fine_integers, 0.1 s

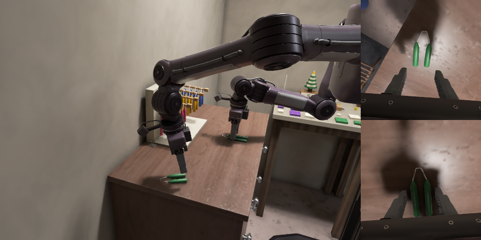R 438 -36 25, 0 0 -100, 1 -100 0, 53. L 536 322 63, -19 -12 -97, 52 -86 0, 53. Base. Camera 301 953 501, 33 -86 -40, -93 -37 3
43829,-3623,2505,-31400,-122,-77,5295,53607,32195,6257,29446,8195,-3395,5331,0,0,0

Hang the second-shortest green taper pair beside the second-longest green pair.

43812,-3617,1543,-31391,-135,-94,5295,53593,32180,6272,29454,8199,-3397,5331,0,-11,-3
